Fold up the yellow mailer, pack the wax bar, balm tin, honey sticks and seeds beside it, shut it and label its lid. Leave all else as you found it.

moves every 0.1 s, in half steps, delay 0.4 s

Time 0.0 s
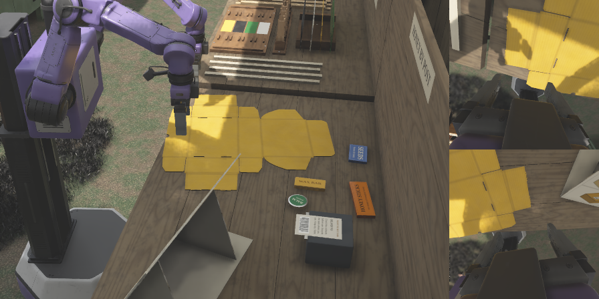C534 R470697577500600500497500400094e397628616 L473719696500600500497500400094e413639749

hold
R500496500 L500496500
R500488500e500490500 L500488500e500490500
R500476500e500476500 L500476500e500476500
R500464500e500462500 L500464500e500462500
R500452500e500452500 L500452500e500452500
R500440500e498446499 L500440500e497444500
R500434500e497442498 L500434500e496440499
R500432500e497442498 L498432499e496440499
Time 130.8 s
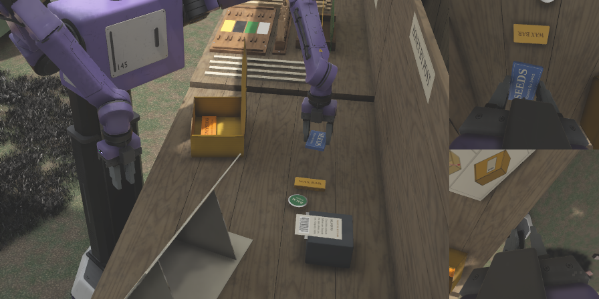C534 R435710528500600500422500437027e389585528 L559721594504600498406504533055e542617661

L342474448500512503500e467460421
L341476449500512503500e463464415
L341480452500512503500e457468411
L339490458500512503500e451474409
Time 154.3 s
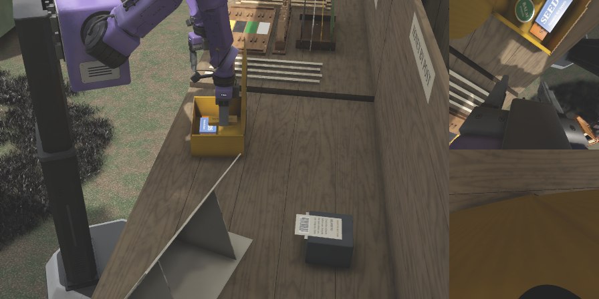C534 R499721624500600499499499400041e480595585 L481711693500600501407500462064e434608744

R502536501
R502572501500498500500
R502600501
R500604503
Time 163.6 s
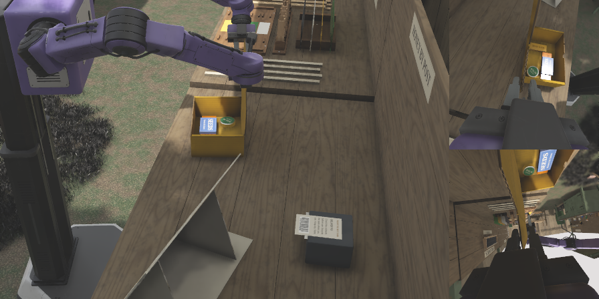C534 R513679620500550587400502499022e445614540 L513702684501573431400501500022e435637743

hold
R500500500500500500484 L500500500500500500484
hold
hold
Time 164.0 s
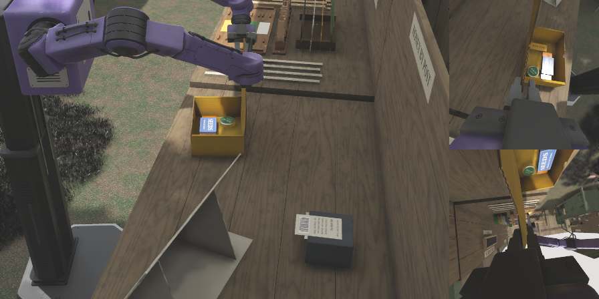C534 R513679620500550587400502499016e445614540 L513702684501573432400502500016e435637743

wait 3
R496500499500500487500
R490502500499500474500
R486504499501500456500
R480506500500500440500
R477508501500500426500
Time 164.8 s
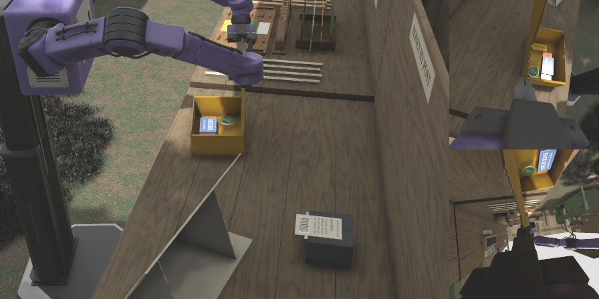C534 R513679620500550587400502499002e445614540 L513702684501573432400502500002e435637743

R476512499499500417500
R474516501501498411500
R474520501501498408500
R477522501501498408500
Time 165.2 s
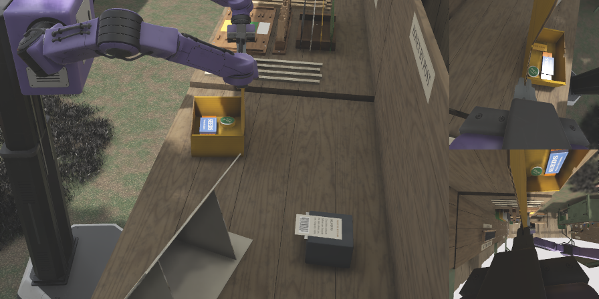C534 R511679620513549587403525500002e440614532 L513702684502573432400502500002e435637743

R480524500499498410500
R486526499500498413500e450656453
R488526499499498417500e453652475
R491528498500498416500e456638489
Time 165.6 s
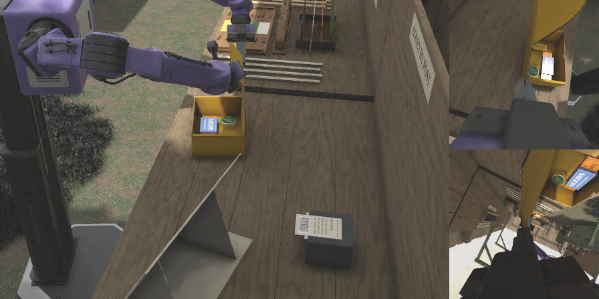C534 R507681620534537587426567500002e433628518 L513702684502573432400503500002e435637743

R493530500500500413500e458632503
R497532498499500410500
R498532499498502409500
R504532498498502409500 L498500496498500503500
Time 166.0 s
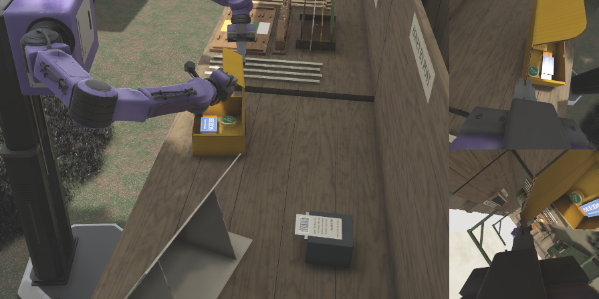C534 R505685620546518587464593500002e425653512 L514702685502574432400503500002e435637743

R507530500498502409500
R509526502499502420500
R509522502500502436520
R504514501500502460500
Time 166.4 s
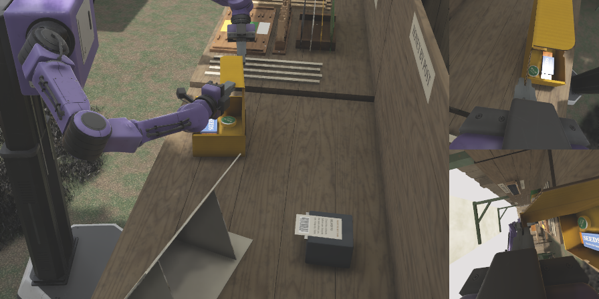C534 R504689620549494587512599500002e421670515 L514702684502574433400503500002e435637743

R503508500499502482517
R489508474492514497500
R475510439484530501503
R471508419465536497500
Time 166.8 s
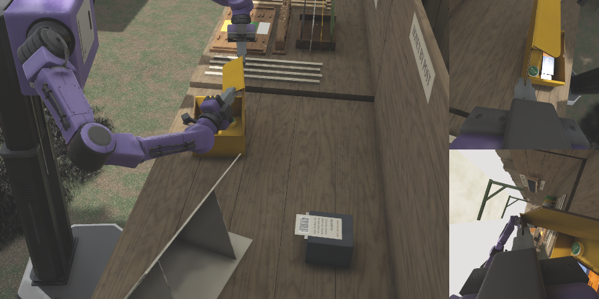C534 R505693620542474587551586501022e422679522 L514702684502574432400502500002e435637743

R476498418445530487500
R487488430430518480500
R496478445422508477505
R505478454421498476500
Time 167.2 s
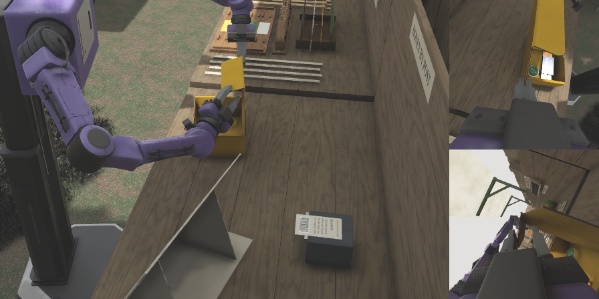C534 R503694614551478583555583488034e415677516 L513702684501573432400502500002e435637743

R509478457422490475500e504396471
R515482459426478472500e515408484 L500500500
R517488463429468472500e524424495
R521496468432456474500
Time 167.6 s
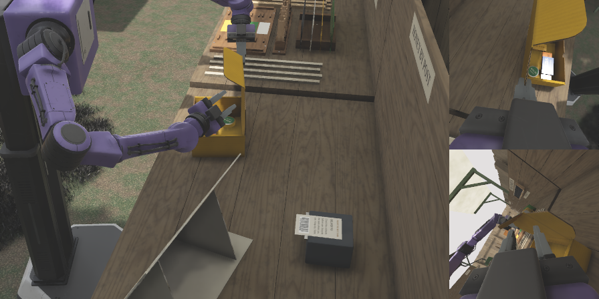C534 R501692605556501583560568458039e410663507 L513702684501573432400502500002e435637743

R521502471434448478500
R523506475439442482500
R523506479442438484500
R525506483445436484500
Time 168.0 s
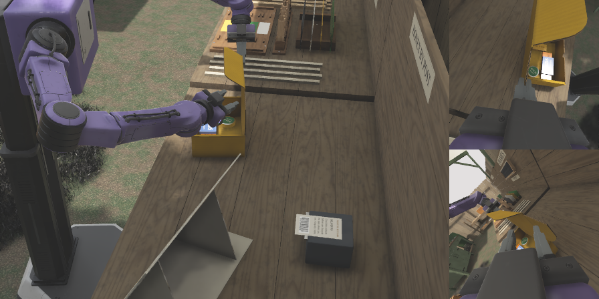C534 R503689599548526584575538445039e413650505 L513702684501573432400502500002e435637743

R525508486446436485500
R530510490451440486500
R537514497457446488495
R531522508469460492500
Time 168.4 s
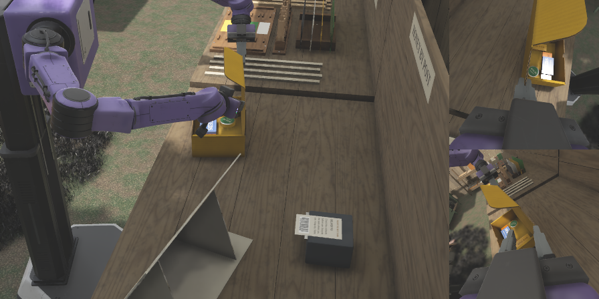C534 R507690596526550583592513464039e423645510 L513702684501573432400502500002e435637743

R521530523481476496494
R509538534
R503542540496498499494
R499536534
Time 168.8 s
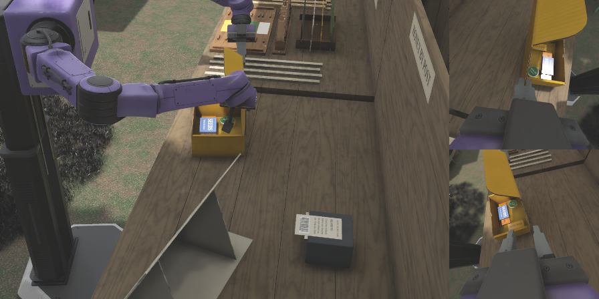C534 R512692594505569572600500493034e436642519 L513702684501573432400502500002e435637743

R499526524500500500494
R500514513
R501506506501500498484
hold
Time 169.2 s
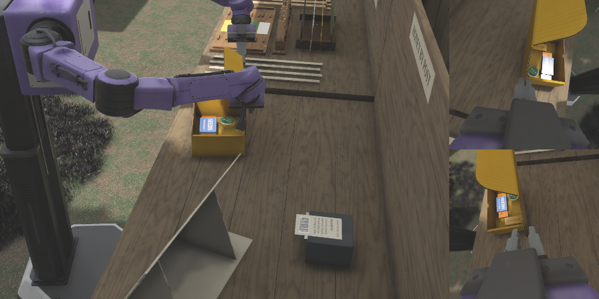C534 R514698599501573568600499501022e440643524 L513702684501573432400502500002e435637743

hold
R499502502500500500500
hold
hold
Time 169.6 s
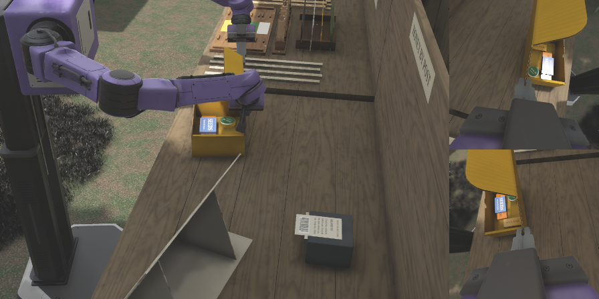C534 R514700601501573568600498501002e441644525 L513702684501573432400502500002e435637743

hold
Le505486494
Le508468486
Le511452478
Le512448474
Le515446466
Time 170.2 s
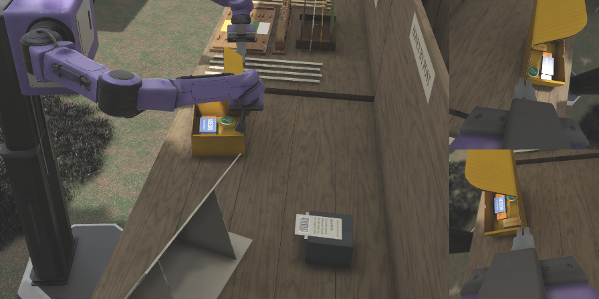C534 R514700601501573568600498500002e441644525 L513702684501573432400502500002e435637743

Le516446462
Le517448457
Le517450453
Le518452449
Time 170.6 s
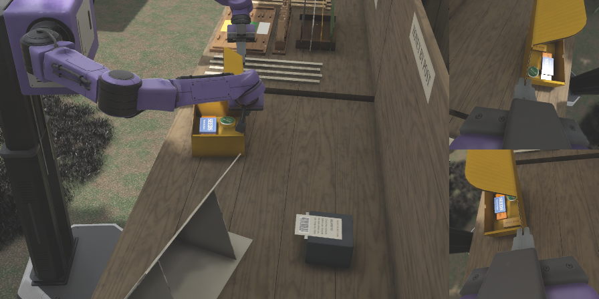C534 R514700601501573568600498500002e441644525 L513702684501572431400502500002e437629739

Le516456447
Re505484504
Re507464508 Le505484479
Re512448514
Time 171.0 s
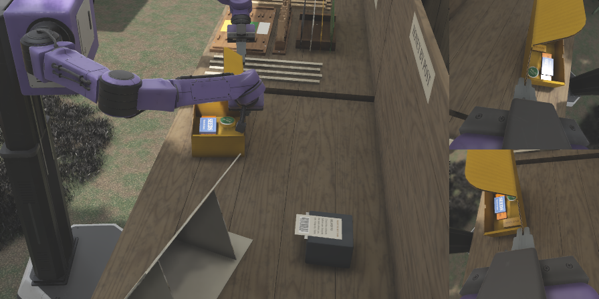C534 R514700601501573568600498500002e441644525 L513701684501572431400502500002e440622733

R499502504e511436518
Re512432524
Re513430530
Re514432535
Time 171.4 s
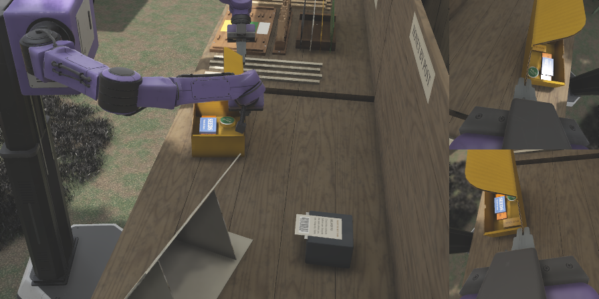C534 R514700601501573569600498500002e441640525 L513701684501572431400502500002e441619729

Re513432540
R500502500e514434545
Re512434548
Re514438555
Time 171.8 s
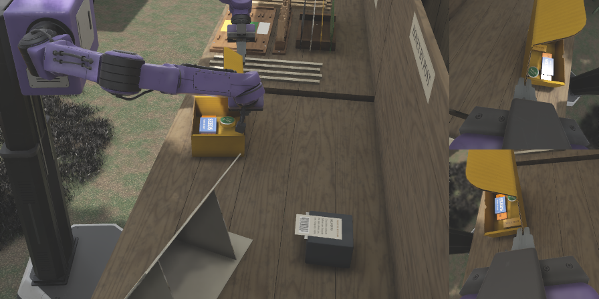C534 R514700602501572569600498500002e443630529 L513701684501572431400502500002e441619729

Re515442561
Re514444565
Re515448571
Re514452575
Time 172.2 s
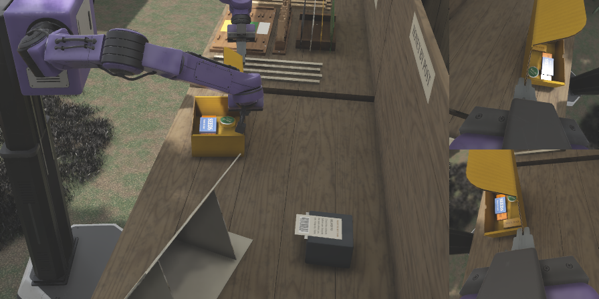C534 R514700602501572570600498500002e445620535 L513701684501573431400502500002e441619729

Re513458580
Re511462583 L500500497502498501500
R497502500497510500500 L497500498502488501500
R493502500497526500500e488456536 L492500497502476501500
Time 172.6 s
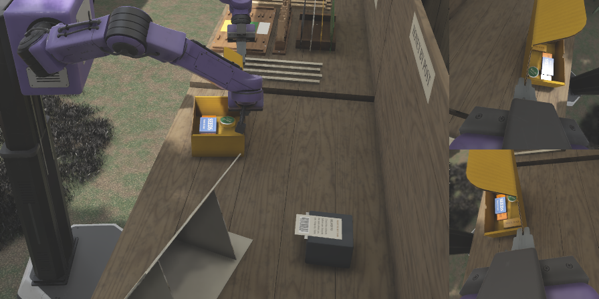C534 R513700602501572570600498500002e447613544 L513702684501573431400502500002e441619729

R483502503497546500500 L484500495502456501500
R476502505496564502500 L474500491502438501500
R470502510498576503500 L470500487500424503500e444430526
R468502513499582502500 L465500484499418502500e443436523
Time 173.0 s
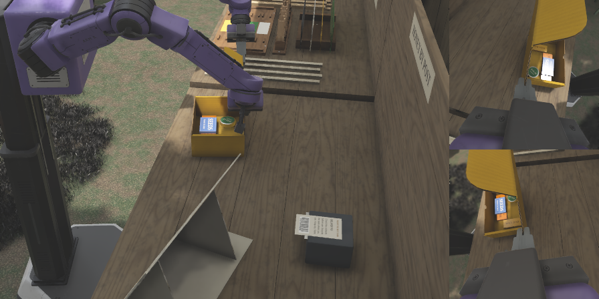C534 R513700602506572569600498493002e447607553 L513701684506573432400502493002e440617729

R468502516499580502500 L467500481499422502500
R467504521500570503500 L470500480499430502500
R467504521499560504500 L475500479499438502500
R467506521499562504500 L478500476499436502500
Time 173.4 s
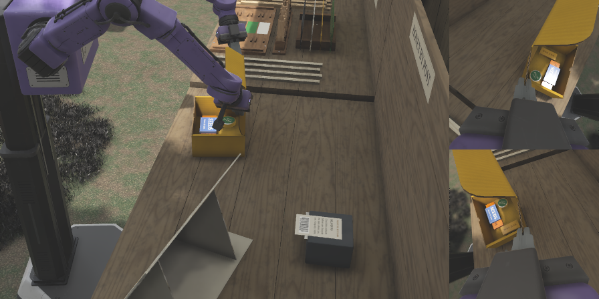C534 R510700603530572563591498459002e440598550 L510702683529573438409501459002e432607734

R472504521500568503500 L477502471497430500500
R474506525502578497500 L473506465497422498500
R475508531504584491500 L469508465495418494500
R471512536506584482500 L467514468494420485500
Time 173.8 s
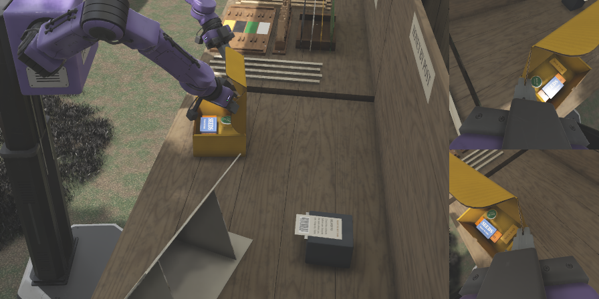C534 R505700606550573547569498428002e435609529 L505702681551572453431502428002e426603737

R469516535509580474500e580520607 L465516467491424476500
R466522529512568464500 L464520468489436464500
R462528524514552458500 L462524474487448458500
R460532517511536451500 L461528481488466452500
